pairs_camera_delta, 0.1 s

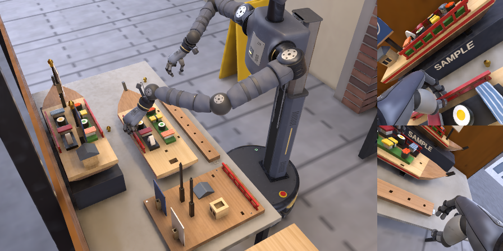R -69 -288 1949, 1 74 67, -96 19 -20, 30, tips 15 24 124, 24 69 125, 6 70 125, -10 40 66, -21 39 60. L -259 22 1646, -3 72 69, 85 -35 40, 4, tips 15 -36 125, 24 -55 126, 6 -56 125, -10 -43 56, -22 -42 51. Base. Camera 1205, -1 -74 -67

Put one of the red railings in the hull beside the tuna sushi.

R: position x=+0 y=+0 z=+0 grip=+1 thumb thumb_x=+0 thumb_y=+0 thumb_z=+0 index index_x=+0 index_y=+0 index_z=+0 middle middle_x=+0 middle_y=+0 middle_z=+0 ring ring_x=-1 ring_y=+0 ring_z=+0 little little_x=+0 little_y=+0 little_z=+1 | L: position x=+0 y=+1 z=+0 grip=+4 thumb thumb_x=+0 thumb_y=+3 thumb_z=+0 index index_x=-1 index_y=-2 index_z=+0 middle middle_x=+0 middle_y=-2 middle_z=+0 ring ring_x=+0 ring_y=+1 ring_z=+0 little little_x=+0 little_y=+0 little_z=+0 | base forward=+0 left=+0 turn_left=+0.0
